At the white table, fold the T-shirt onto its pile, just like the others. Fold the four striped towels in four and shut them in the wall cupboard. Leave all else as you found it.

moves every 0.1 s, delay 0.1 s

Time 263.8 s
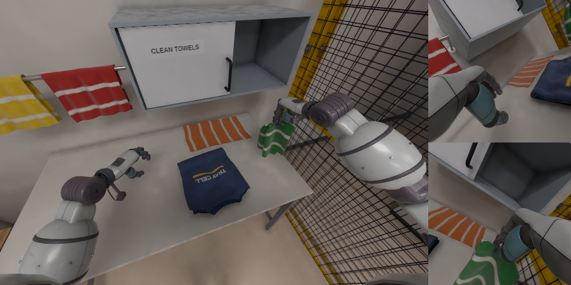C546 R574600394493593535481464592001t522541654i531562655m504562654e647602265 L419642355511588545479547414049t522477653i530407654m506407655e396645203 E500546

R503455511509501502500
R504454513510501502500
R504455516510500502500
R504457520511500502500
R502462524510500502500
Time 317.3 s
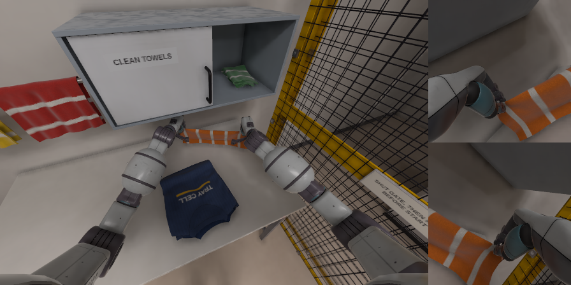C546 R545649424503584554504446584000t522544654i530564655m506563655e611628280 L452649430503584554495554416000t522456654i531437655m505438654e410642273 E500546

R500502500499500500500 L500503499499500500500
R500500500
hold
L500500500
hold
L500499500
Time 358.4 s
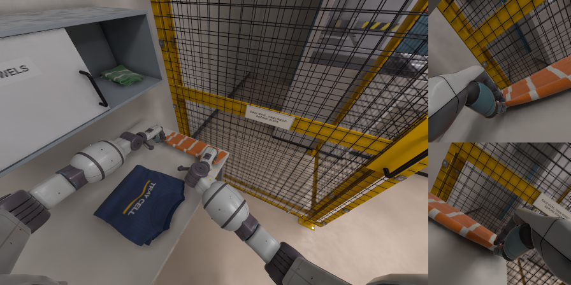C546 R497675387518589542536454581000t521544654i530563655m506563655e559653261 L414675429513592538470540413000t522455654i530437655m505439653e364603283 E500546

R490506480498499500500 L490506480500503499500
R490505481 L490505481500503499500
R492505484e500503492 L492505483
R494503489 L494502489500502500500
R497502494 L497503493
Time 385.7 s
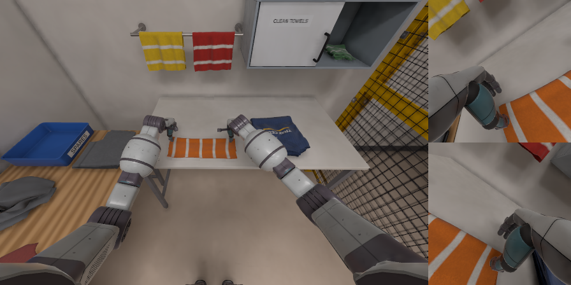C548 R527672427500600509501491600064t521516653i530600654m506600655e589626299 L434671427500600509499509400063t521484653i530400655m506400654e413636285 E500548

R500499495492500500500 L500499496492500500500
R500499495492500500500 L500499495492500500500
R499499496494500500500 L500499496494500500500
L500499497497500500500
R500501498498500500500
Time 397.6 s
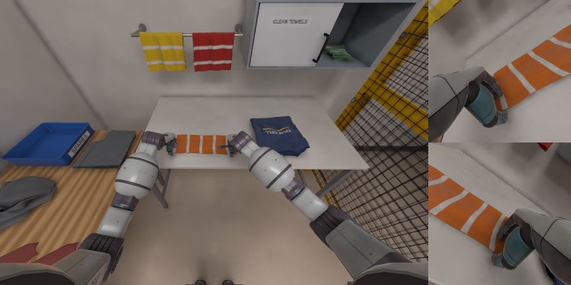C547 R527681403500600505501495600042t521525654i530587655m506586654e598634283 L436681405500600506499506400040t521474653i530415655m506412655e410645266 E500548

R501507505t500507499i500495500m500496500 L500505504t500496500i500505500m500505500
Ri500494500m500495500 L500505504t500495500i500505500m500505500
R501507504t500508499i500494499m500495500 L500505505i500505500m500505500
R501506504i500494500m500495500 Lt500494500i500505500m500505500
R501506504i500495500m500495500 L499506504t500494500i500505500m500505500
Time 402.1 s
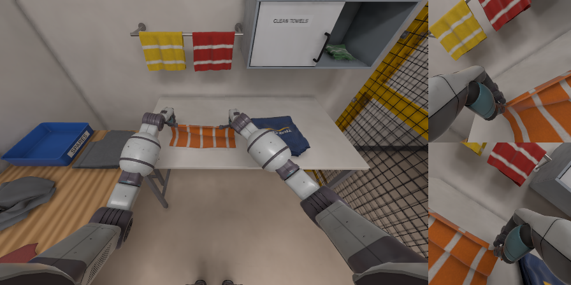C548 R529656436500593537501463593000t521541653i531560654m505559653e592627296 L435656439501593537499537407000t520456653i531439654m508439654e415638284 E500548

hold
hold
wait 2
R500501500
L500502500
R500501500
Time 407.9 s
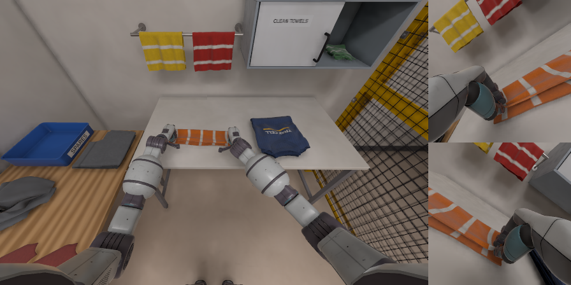C548 R528677422500590544501456590000t521542653i531560654m505559653e592639277 L435677427500590544499544410000t520456653i531439654m508439654e418647267 E500548

R500500499 L500499498
L500499497
R500500497 L499500496
R500500497 L499500495
R500500497 L500500495
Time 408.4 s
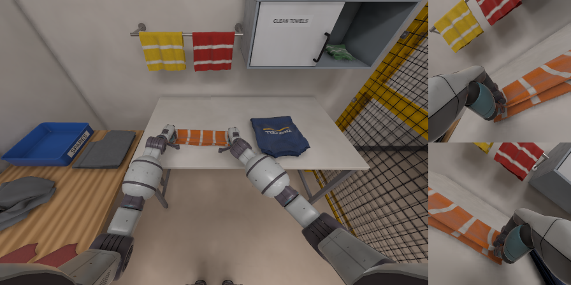C548 R528677421500590544501456590000t521542653i531560654m505559653e592640277 L435677426500590544499544410000t520456653i531439654m508439654e417648265 E500548

L500500497
hold
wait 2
R500500499t503531488i498483492m501494496 L500500499t505471488i498518491m499508495
R500500498t502513496i499501499m501508500 L500500498t503488496i499500499m498494499
R500500497t500493500i500520501m500521502 L500500497t502509500i500481500m498483500
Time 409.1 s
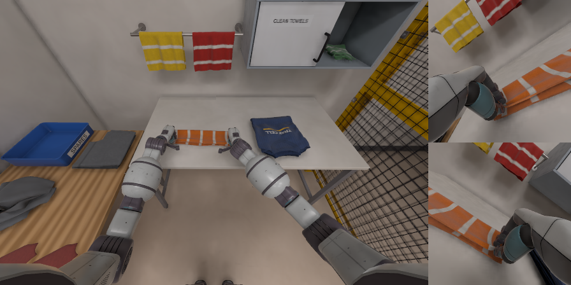C548 R528677420500590544501456590000t521542653i530562655m505560653e592640276 L435677425500590544499544410000t519456653i530438655m507438654e417648264 E500548

R501499497t500484500i500523500m501525501 L500500497t502517501i500476500m499480500
R500499497t500480501i500522500m501520500 L500499497t502521501i500477499m500483500
R500500496t500490501m500511500 L500500496t500511500i500488499m500488500
R500500496t500498500i500504499m500504500 L500500496t500503500i500497500
R500500496 L500500496t500499500
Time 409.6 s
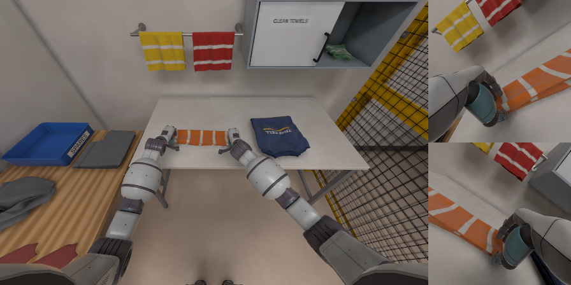C548 R528677418500590544501456590041t521527653i530589655m506588654e593640274 L435677423500590544499544410041t521473653i530411654m506412654e417648262 E500548

R500499497 L500498497
R500499497 L500499497
R500499497 L500498497
R500498496 L499498497
R500498496 L499499497
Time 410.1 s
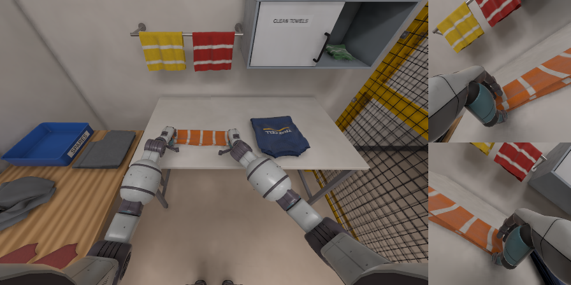C548 R528676416500590544501456590040t521528653i530588654m506588654e594641273 L435676421500590544499544410040t522472653i530412655m506411654e416649261 E500548

R500498497 L500499497
R500499498 L500499497
hold
L500499500
hold
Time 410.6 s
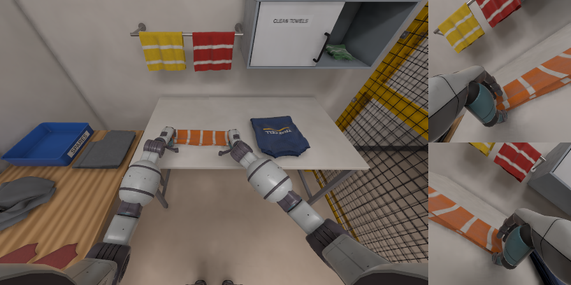C548 R528676415500590544501456590040t521528653i530588654m506588654e594641272 L434676420500590544499544410040t522472653i530412655m506411654e416649260 E500548

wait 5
L501499500
hold
hold
hold
R500493499500499500500t500496500i500504500m500504500 L499494499
R500486498499498500500t500493500i500507500m500507500 L499486498
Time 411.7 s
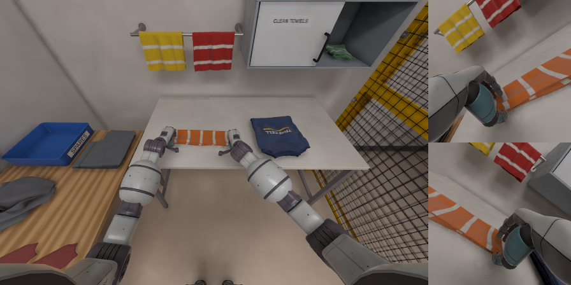C548 R528675415500590544500456590042t521527653i530589654m506589654e595641272 L435674420500590544499544410040t522472653i530412655m506411654e416649260 E500548

R501475496498496500500t500491500i500509500m500509500e518487508 L498475496501500500500
R501471494497494500500e524483510 L497468494e488497498
R501475494497491499500 L496469492501500500500
R498486493496488499500i500501501 L495477490501500500500
R495491493495486499500 L491482489501500500500
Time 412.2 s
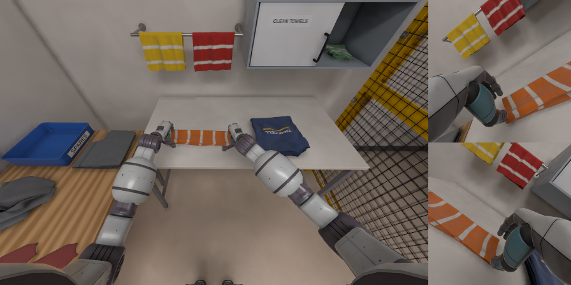C548 R528663412496592540488460591060t521518653i530598654m506598654e606633277 L433660416500589546500546411040t522472653i530412655m506411654e411648258 E500548

R491492494495484499500 L489482489
R487495493495483498500 L487486486501500500500
R484496492495483498500 L485488485
R481496492495483499500 L484489484501501500500
R478496493495483499500 L484490483501501500500
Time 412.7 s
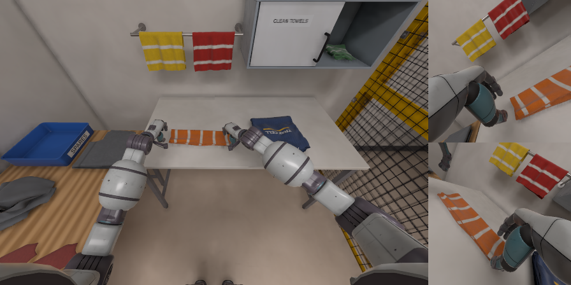C548 R519660407489595529457469585060t521518653i530598655m506598654e616621286 L424652408500588548499548412040t522472653i530412655m506411654e404647251 E500548

R476497493495483499500 L484491482501500499500
R476498493495484499500 L484491483501500499500
R475498492495484499500e500476525 L484491483501500500500
R475499492494483498500e498476526 L485492483501500500500
R476498492495483498500e495480524 L486491483501500500500
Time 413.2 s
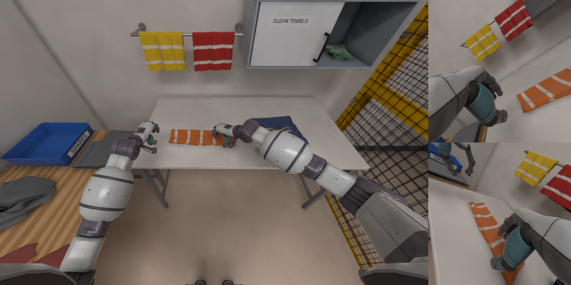C548 R507659403486597518434477572060t521518653i530598655m506598654e616609299 L417647399500587550499550413040t522472653i530412655m506411654e395646242 E500548

R476500491496483498500e492484522 L489493483
R476500491497483497500 L490490485501500500500
R475500492497483497500 L491490485
R474502491497484497500 L491491484501500500500
R474503490498484496500 L490492484
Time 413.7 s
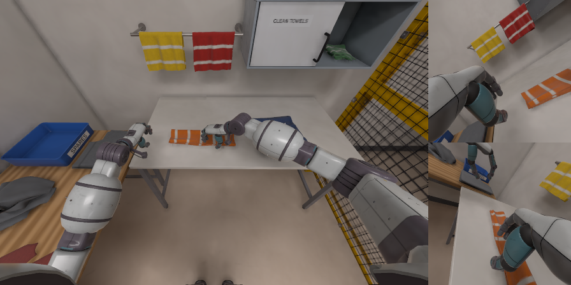C548 R493659397488599509414485549060t521518653i530598655m506598654e610602309 L411642390500586551499551414040t522472653i530412655m506411654e390644233 E500548

R473503490498484496500 L491492484
R472504490498484496500 L492493484501500500500
R471504489497483496500 L492493485
R471505489498483496500 L493493484
R471505490498484496500 L493492485
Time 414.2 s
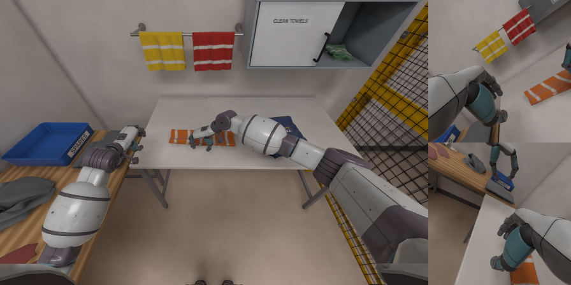C548 R477662391494600503402494517060t521518653i530598655m506598654e596601318 L407638381500585552499552415040t522472653i530412655m506411654e385641224 E500548

R473506489498486496500 L494495486501500500500
R480504492499490497500e478496511 L496496489
R487502496499493499500 L498497493
R495501498 L500498497
hold
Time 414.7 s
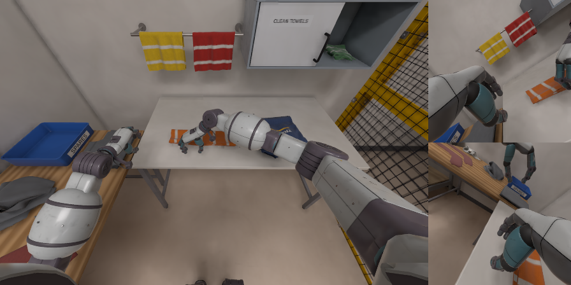C548 R469664388497600500400497503060t521518653i530598655m506598654e586600323 L405636377500585553499553415040t522472653i530412655m506411654e383640219 E500548

R500500500
hold
hold
hold
B504499500
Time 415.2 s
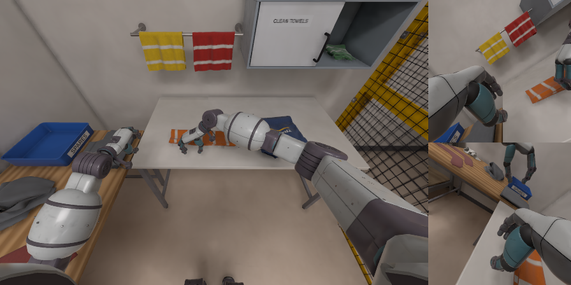C548 R469664388497600500400497503060t521518653i530598655m506598654e586600323 L405636377500585553499553415040t522472653i530412655m506411654e383640219 E500548

L500500500 B514496500
B528493499
B541489498
B551487498
B556486499
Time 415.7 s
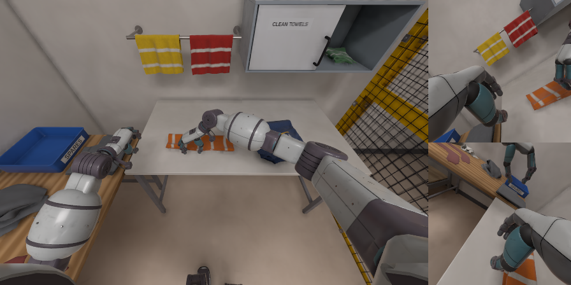C547 R469663388497600500400497503060t521518653i530598655m506598654e586600323 L405636377500585553499553415040t522472653i530412655m506411654e383640219 E500548

B556485499
B551486498
B543489498
B531492499
B516496500
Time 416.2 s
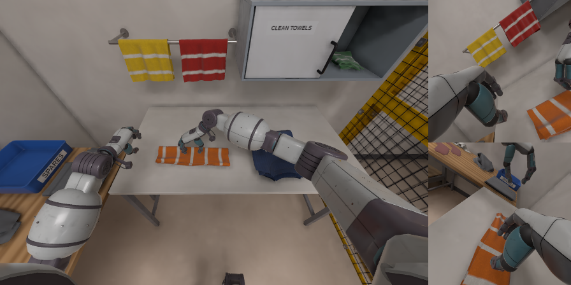C548 R469664387497600499400497503060t521518653i530598655m506598654e585600321 L405637376500585553499553415040t522472653i530412655m506411654e383640218 E500548

hold
R499497495501500499500
hold
hold
R501502503
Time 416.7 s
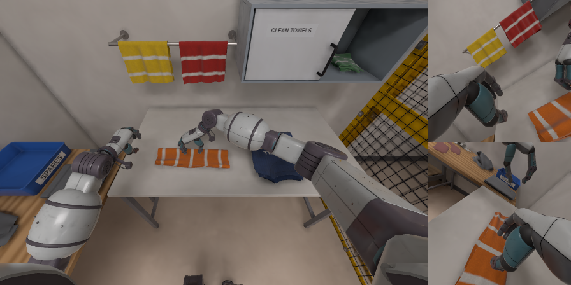C547 R469664388498600500400498503060t521518653i530598655m506598654e585600323 L405636377500585553499553415040t522472653i530412655m506411654e383640219 E500548

hold
hold
hold
hold
hold
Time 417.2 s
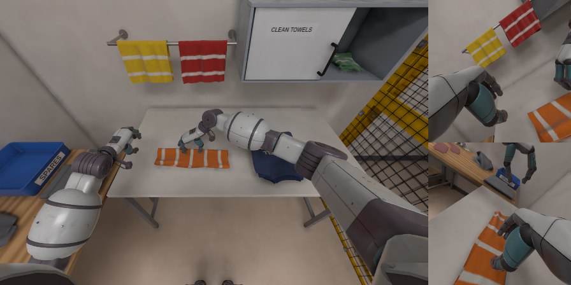C547 R469663388498600500400498503060t521518653i530598655m506598654e585600323 L405636377500585553499553415040t522472653i530412655m506411654e383640219 E500548

R500504502
R500507502
R499513502
R499518503
R499521503500499500500
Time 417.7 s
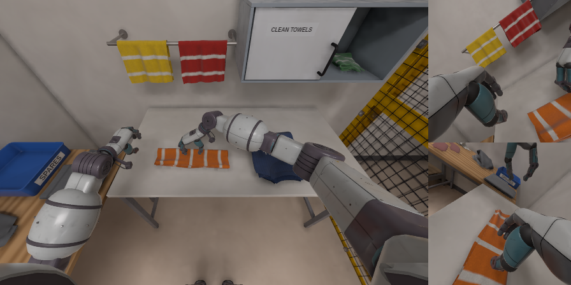C548 R469669389497600500400497503060t521518653i530598655m506598654e583602322 L405636377500585553499553415040t522472653i530412655m506411654e383640219 E500548

R500520504
R500515504
R500510502
hold
R500501500
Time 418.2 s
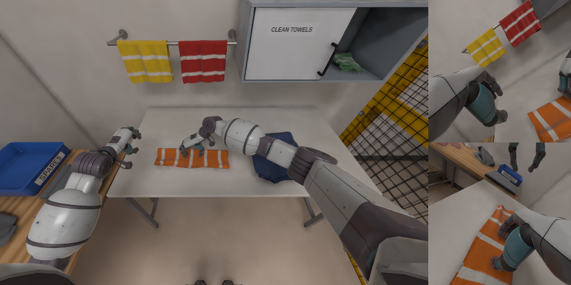C548 R469676390497600500400497502060t521518653i530598655m506598654e580605321 L405636377500585553499553415040t522472653i530412655m506411654e383640219 E500548

R500500500
hold
hold
R500502500
R500504500
R500508500
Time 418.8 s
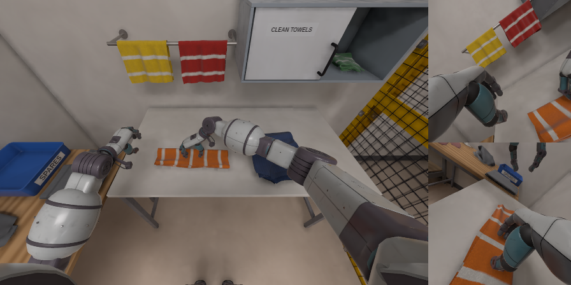C548 R469677390498600500400498502060t521518653i530598655m506598654e580605321 L405636377500585553499553415040t522472653i530412655m506411654e383640219 E500548

R500510500
R500508500
R500505500
hold
R500503500
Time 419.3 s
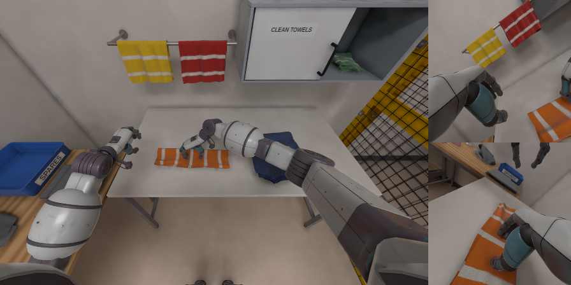C548 R468680390497600500400497502060t521518653i530598655m506598654e579606321 L405636377500585553499553415040t522472653i530412655m506411654e383640219 E500548

Ri500500499
hold
Rt500502501i500498500m500499501
Rt500505500i500495500m500495500
hold
Rt500505500i500495500m500495500
Rt500504500i500496500m500495500
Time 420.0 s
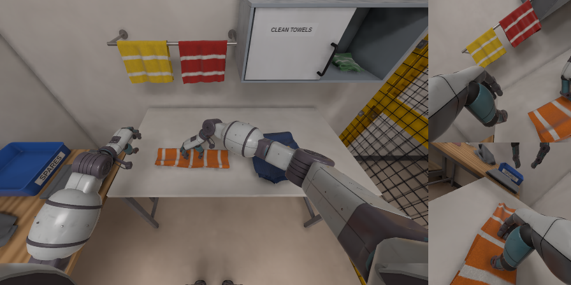C548 R468680390498600500400498502053t521521653i530594654m506594654e579606321 L405636377500585553499553415040t522472653i530412655m506411654e383640219 E500548

Rt500504500i500496500
Rt500505500i500496500m500495500
Ri500496500m500495500
Rt500505500i500496500
Rt500506500i500496500m500495500
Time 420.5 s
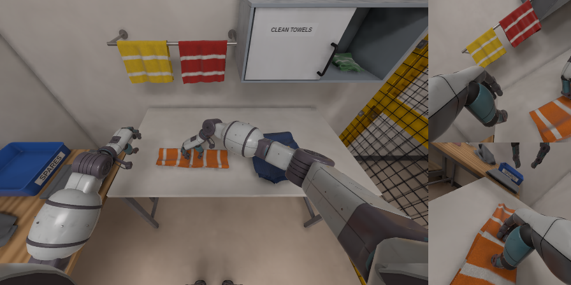C548 R469680390498600500400498502044t521524653i530588654m506587654e579606321 L405636377500585553499553415040t522472653i530412655m506411654e383640219 E500548

Ri500496500
Rt501506500i500496500m500496500
Rt501506499i500496500m500495500
Rt500506499i500496500
Rt500506500i500496500m500495500
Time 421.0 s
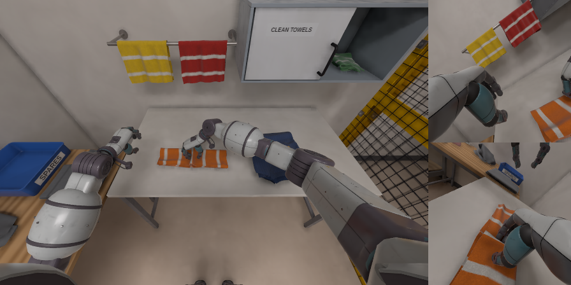C548 R469680390498600500400498502030t521530653i530582654m506580654e579606321 L405636377500585553499553415040t522472653i530412655m506411654e383640219 E500548

Ri500496500m500495500
Rt500505500i500496500
Rt500506500i500495500m500495500
Rt500506500i500495500m500495500
Rt500506500i500495500m500495500
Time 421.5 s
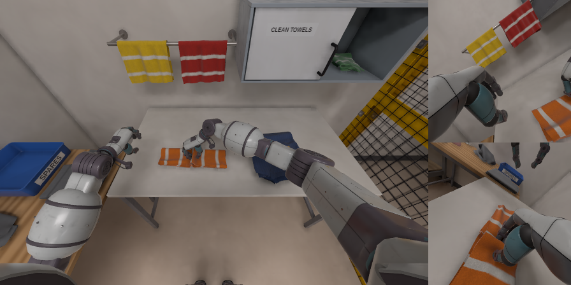C548 R468680390498600500400498502020t521535654i530576655m506575654e579606321 L405636377500585553499553415040t522472653i530412655m506411654e383640219 E500548

Rt500507500i500495500m500495500
Rt500507500i500494500m500495500
Rt501507500i500494500m500494500
Rt501502499i500493499m500494499
Ri500492499m500498499
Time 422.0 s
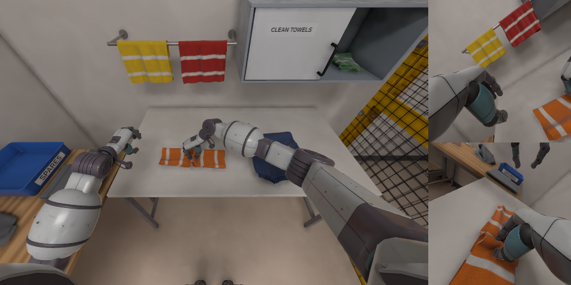C548 R468679390498600500400498502010t521540655i530570656m506570656e579606321 L405636377500585553499553415040t522472653i530412655m506411654e383640219 E500548

Ri500492499
Rt501510498i500495498m500496498
Rt502522494i499488495m500492497
Rt504533488i499481491m501489495
Rt504536485i498478489m501488494
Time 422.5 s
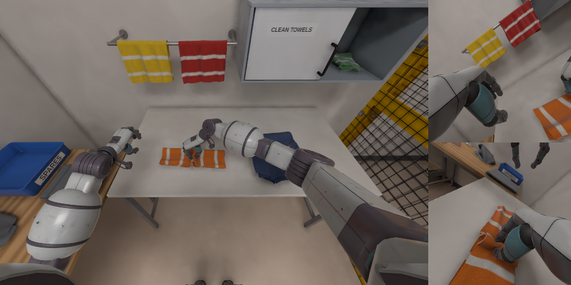C548 R468680390498600500400498502005t521541654i530567655m506567655e579606321 L405636377500585553499553415040t522472653i530412655m506411654e383640219 E500548

Rt504535486
Ri494481491
Ri493484492
Rt504535486i491485493m500488495
hold
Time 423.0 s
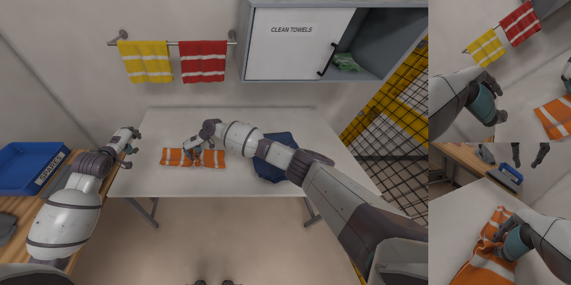C548 R469680390498600500400498502001t521542654i538561653m506567654e579606321 L405636377500585553499553415040t522472653i530412655m506411654e383640219 E500548

Rt505535486i493483492
Ri499479490m502488494
hold
hold
Ri496480491
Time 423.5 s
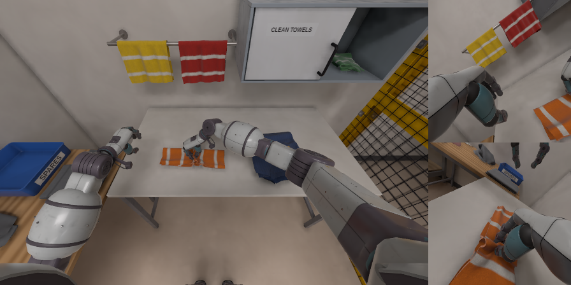C548 R468679390497600500400497502000t519544653i533562654m507566655e579606321 L405636377500585553499553415040t522472653i530412655m506411654e383640219 E500548

hold
hold
Rt506535486m501487494
hold
hold
Ri496480491
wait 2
Rt507536485i499479490
hold
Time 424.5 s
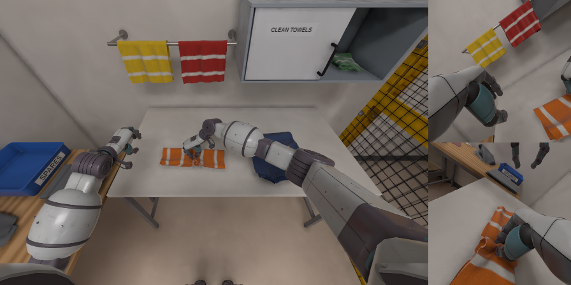C548 R468679390497600500400497502000t518543653i529562654m507566655e579606321 L405636377500585553499553415040t522472653i530412655m506411654e383640219 E500548

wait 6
R501501500
R501497500500500501500
R501490500
R501483500500500502500m500487493e508492503
R501478501
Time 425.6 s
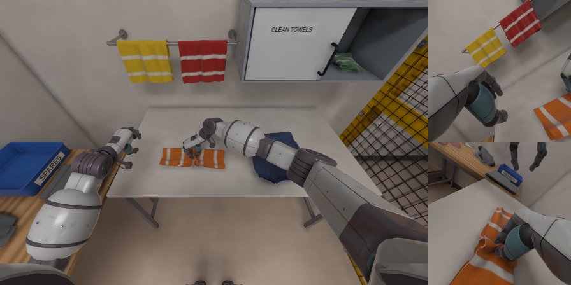C548 R469675390496600500400496502000t518543653i529562654m506566655e581605321 L405636377500585553499553415040t522472653i530412655m506411654e383640219 E500548

R501478500500500502500
R500480499
R500479499500500502500
R501478500500500502500
R501481500
